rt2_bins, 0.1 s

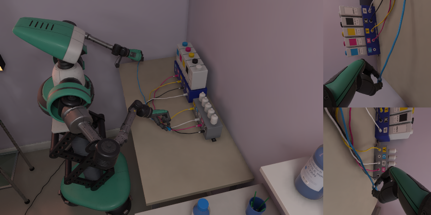R 479 -236 107, 41 -57 -71, 81 59 -1, 2, tips 15 35 124, 16 59 126, 7 45 63, -10 41 57, -22 42 51. L 458 446 107, 44 63 -64, -81 58 1, 2, tips 15 -34 124, 17 -58 126, 7 -45 63, -10 -42 56, -22 -42 51. Base. Camera 237 -1101 1138, 17 69 -70, 97 -24 -1

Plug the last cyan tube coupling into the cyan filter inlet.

0 132 136 129 128 129 141 255 128 128 128 128 128 128 128 128 128 128 128 128 128 128 128 132 123 129 128 128 114 255 128 128 128 128 128 128 128 128 128 128 128 128 128 128 128 128 128 128
